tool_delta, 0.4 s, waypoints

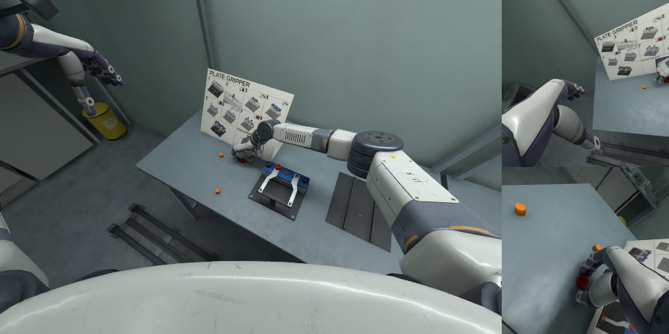R -37 611 472, -1 100 0, -97 -1 24, 32, tips 14 24 125, 24 70 125, 7 70 126, -10 40 66, -21 39 60. L -331 214 354, 0 100 0, -1 0 -100, 96, tips 15 12 123, 21 -106 124, 4 -106 125, -13 -107 122, -28 -104 102. Camera 627, 0 82 58, 100 0 0

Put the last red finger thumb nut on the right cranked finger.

R500500500500500500487t500507500i500494500m500493500r500500500l500500500 L500500500
